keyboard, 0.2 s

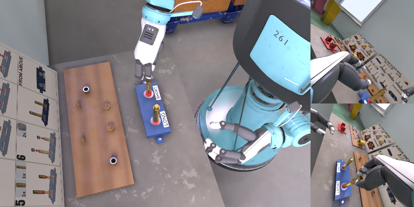R -1 577 387, -1 100 0, -44 0 -90, 10, tips 15 34 125, 24 58 126, 7 59 125. L 155 598 221, -93 0 38, 38 0 93, 31, tips 15 -23 124, 21 -70 125, 4 -70 125. Base. Camera 720, 2 89 45, 100 -3 0

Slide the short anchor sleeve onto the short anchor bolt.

R> f8 l1 x10
